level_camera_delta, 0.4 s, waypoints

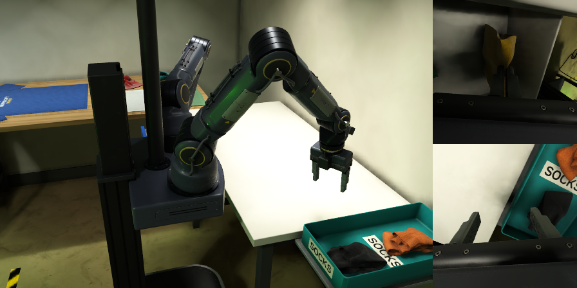R 346 605 974, 12 99 12, 72 -1 -70, 81. L -130 838 1464, 13 88 -45, 25 -47 -85, 2. Base. Camera 1568, 0 44 90, 100 -1 0

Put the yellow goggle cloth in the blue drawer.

R500500500 L488562542496500498498 B500500500
